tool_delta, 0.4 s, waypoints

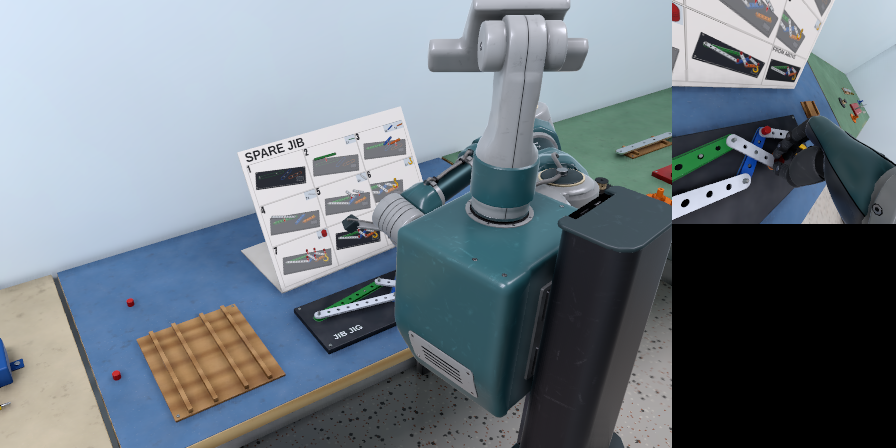R 147 772 1036, 13 99 -5, 36 -1 93, 5, tips 16 36 125, 24 53 126, 6 59 126, -10 42 59, -22 40 54. Base. Camera 1615, -1 53 85, 100 2 0

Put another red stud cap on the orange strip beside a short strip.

R500500502500500500495t499505498i500499500m500495498r500500500l500500500 B500500500
